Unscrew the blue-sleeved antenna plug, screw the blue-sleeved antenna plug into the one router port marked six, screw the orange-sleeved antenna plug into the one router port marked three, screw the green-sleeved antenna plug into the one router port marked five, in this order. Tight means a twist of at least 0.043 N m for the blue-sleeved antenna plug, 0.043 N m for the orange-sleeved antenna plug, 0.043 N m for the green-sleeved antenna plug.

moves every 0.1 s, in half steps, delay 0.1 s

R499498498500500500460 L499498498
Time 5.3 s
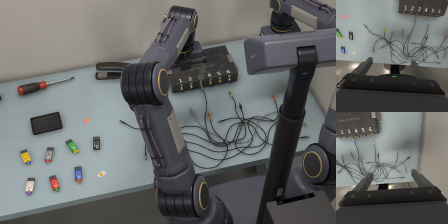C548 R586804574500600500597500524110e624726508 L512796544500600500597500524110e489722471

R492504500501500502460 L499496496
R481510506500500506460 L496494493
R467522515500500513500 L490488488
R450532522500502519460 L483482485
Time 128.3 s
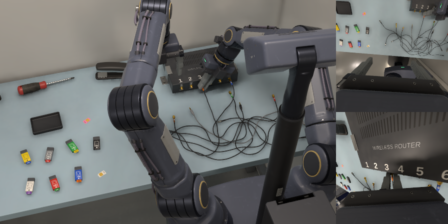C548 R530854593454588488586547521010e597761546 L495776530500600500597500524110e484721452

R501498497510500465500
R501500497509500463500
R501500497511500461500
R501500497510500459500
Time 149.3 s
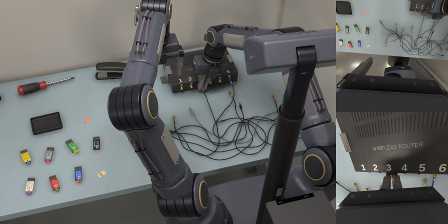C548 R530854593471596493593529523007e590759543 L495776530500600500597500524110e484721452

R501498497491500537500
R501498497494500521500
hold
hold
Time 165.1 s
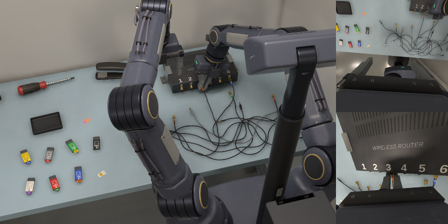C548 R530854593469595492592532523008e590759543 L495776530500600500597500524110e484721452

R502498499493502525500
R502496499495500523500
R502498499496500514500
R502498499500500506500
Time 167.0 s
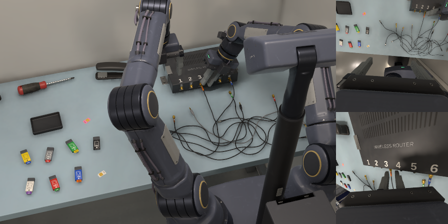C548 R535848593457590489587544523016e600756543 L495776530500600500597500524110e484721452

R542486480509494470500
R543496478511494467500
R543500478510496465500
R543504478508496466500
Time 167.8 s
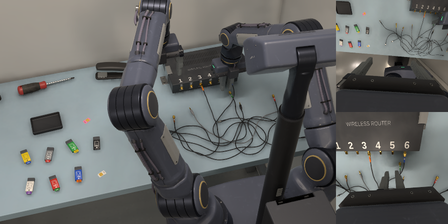C548 R551847585498600500595502532016e590744532 L495776530500600500597500524110e484721452

hold
hold
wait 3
R499498498
hold
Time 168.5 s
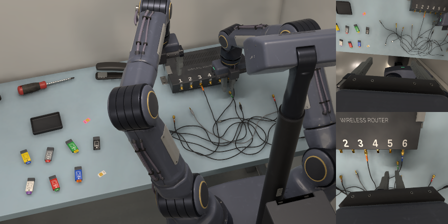C548 R552848585500600500595500532016e589744532 L495776530500600500597500524110e484721452

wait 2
R502510493502502499496
R503520491
R503532491
R503536497
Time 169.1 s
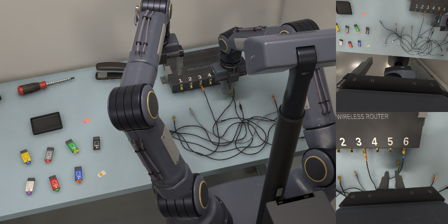C548 R552851584500600500595500532012e588745533 L495776530500600500597500524110e484721452

R504534499
R504524501
R511514501
R518506505
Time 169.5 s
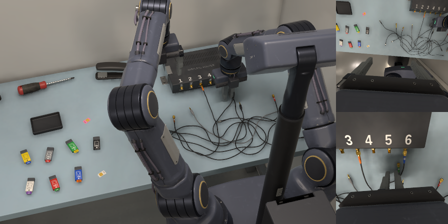C548 R553857584500600500595500532012e587748535 L495776530500600500597500524110e484721452

R521500506
R521500506
R514500504
R509502501
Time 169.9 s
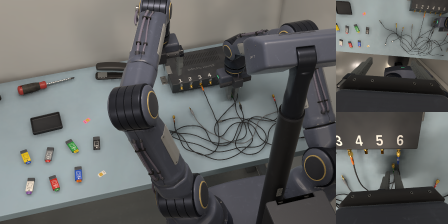C548 R557858586500600500595500532012e589748535 L495776530500600500597500524110e484721452

R504506499
R503510497
R501508497
R501506497
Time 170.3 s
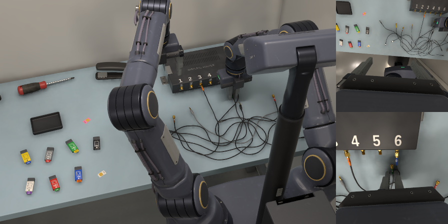C548 R557859586500600500595500532012e589749536 L495776530500600500597500524110e484721452

hold
hold
R501500497500500500488
hold
hold
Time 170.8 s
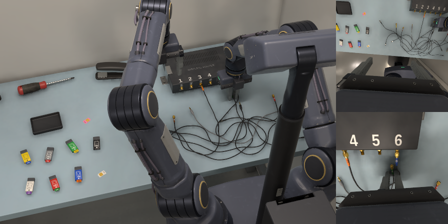C548 R557860586500600500595500532012e589749536 L495776530500600500597500524110e484721452

hold
R502500499
hold
hold
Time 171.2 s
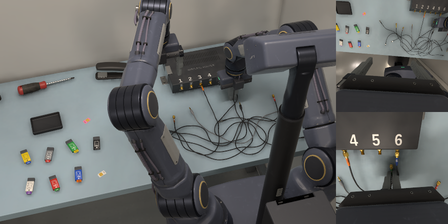C548 R557860585500600500595500532003e589749536 L495776530500600500597500524110e484721452

R488498502
R476498503
R470496503
R473496502500500500515
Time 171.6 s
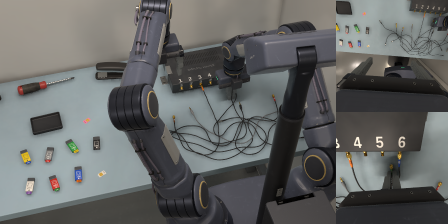C548 R554860586500600500595500532003e587750536 L495776530500600500597500524110e484721452

R484496501
hold
hold
hold
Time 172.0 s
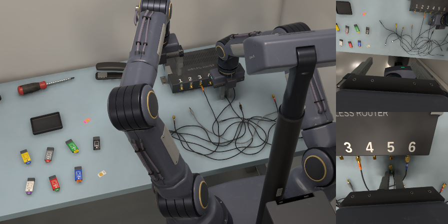C548 R551859587500600500595500532018e585751536 L495776530500600500597500524110e484721452

hold
R499498504501494502500
R497498511501486502500
R495498516500480500500
R492500515500478500500
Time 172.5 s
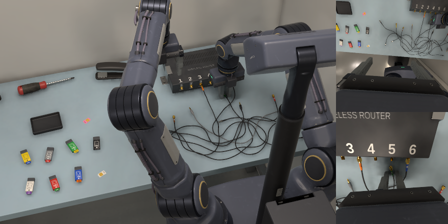C548 R550859588500600500593500538018e586752538 L495776530500600500597500524110e484721452

R493500511500484500500
R498502507500492500500
hold
hold
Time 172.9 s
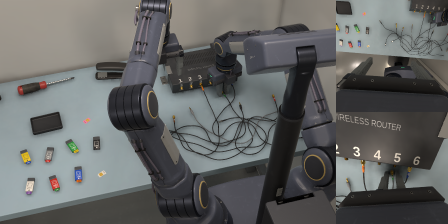C548 R549860591500600500589500546018e586754539 L495776530500600500597500524110e484721452

hold
R501500497502500499482
hold
hold
hold
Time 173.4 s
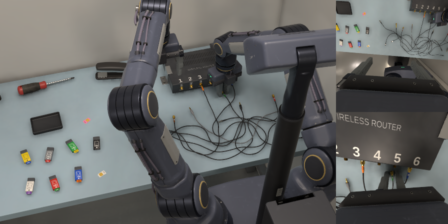C548 R549860591500600501589500547017e586754539 L495776530500600500597500524110e484721452

R502500499
hold
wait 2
R502484499
R502470499501502497500
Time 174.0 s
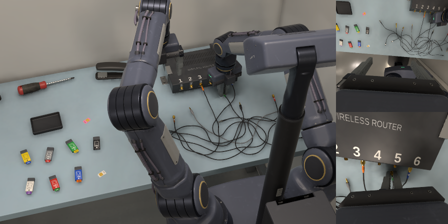C548 R549860591500600500589500547008e586754539 L495776530500600500597500524110e484721452

R501462497504506486500
R501468497509512474500
R499480498511514469500
R502490499511516467500
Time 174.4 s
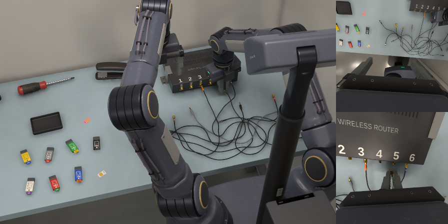C548 R549853591512599504590487541008e578752534 L495776530500600500597500524110e484721452

R504496499511516467500
R503498501511516467500
R501500504513516467500
R501502510511516469500
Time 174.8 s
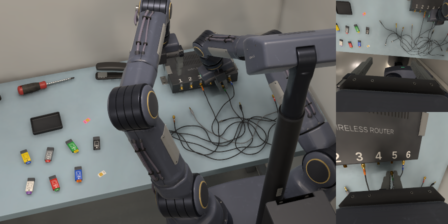C548 R549853591536593508589464529008e565758531 L495776530500600500597500524110e484721452

R497504516508510479500
R496504522505506488500
R498502515503502495500
hold
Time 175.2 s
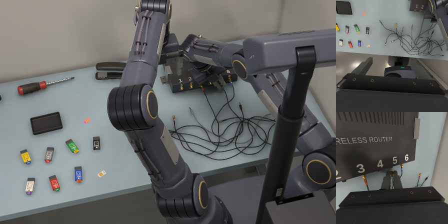C548 R549853595549587510584450521008e559766532 L495776530500600500597500524110e484721452

hold
hold
R503500501
R503500503498500501500
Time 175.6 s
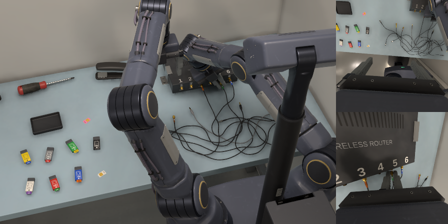C548 R549854595549587510584450521008e559766532 L495776529500600500597500524110e484721452

R501500504
R501498504
R501498502
R501498504
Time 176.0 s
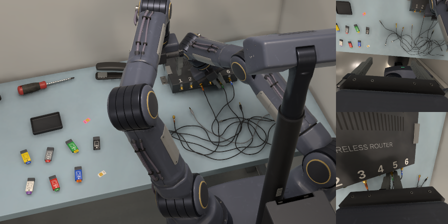C548 R549854596549587509584450521008e559767533 L495776530500600500597500524110e484721452

R499498504
R499498504
R501498502
hold
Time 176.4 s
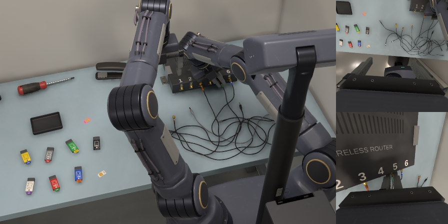C548 R548854597549587509584450521008e559768533 L495776529500600500597500524110e484721452

hold
R501498502497498516500
R501500502493498532500
R501500502492500540500
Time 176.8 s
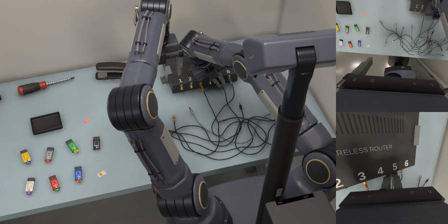C548 R548854597539592507589460523008e564765535 L495776529500600500597500524110e484720452

R501498502492500540500
R501498502492500540500
R499498503492500540500
R499498503492500540500
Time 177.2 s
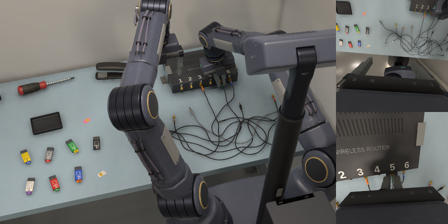C548 R548854597512599500596489524008e578758538 L495776530500600500597500524110e484721452

R499498503492500540500
R499498503492500540500
R499498503492500540500
R501498502492500540500
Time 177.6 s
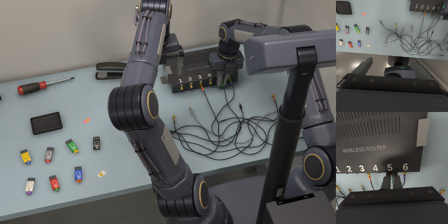C548 R548854597483598493595518524008e592757543 L495776530500600500597500524110e484721452

R501498502492500540500
R501498502492500540500
R501498502492500536500
R501498497495502525500
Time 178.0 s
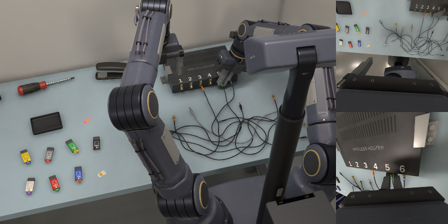C548 R547854597456589486586546522008e607761547 L495776530500600500597500524110e484721452

R503498495
R502498493501500502500
hold
hold
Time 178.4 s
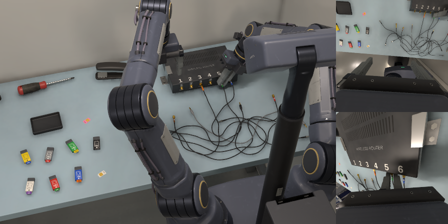C548 R547854597452586486584550521008e609762547 L495776530500600500597500524110e484721452

R502498493500500500510
R502498493500500500508
hold
hold
R503498495
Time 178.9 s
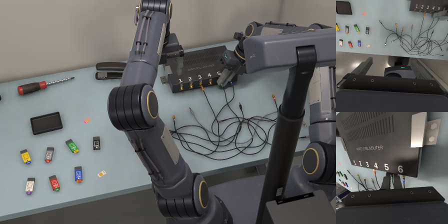C548 R547854596452586486584550521018e610761547 L495776530500600500597500524110e484721452

hold
R500500500499500498500
R501500502504500486500
R499500503507500475500
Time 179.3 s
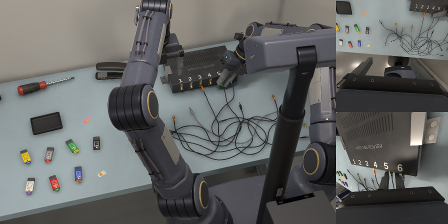C548 R548854596453587486585549521016e608761546 L495776530500600500597500524110e484721452

R499498503511500467500
R500498500510500465500
R502498499510500465500
R502500499511500467500
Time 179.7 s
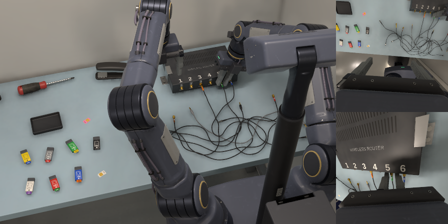C548 R547854597474596492593527523016e596757543 L495776530500600500597500524110e484721452

R502500499511500467500
R501498497509500468484
R501498497507500477500
hold
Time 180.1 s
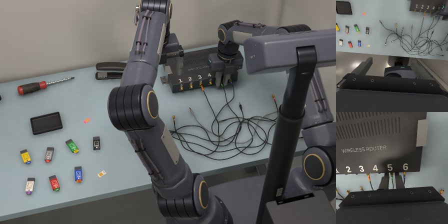C548 R548854597497600499597504524016e584756540 L495776530500600500597500524110e484721452

R502500499499500511500
R501500497494500527500
R501500497490500535500
R501500497490500535500
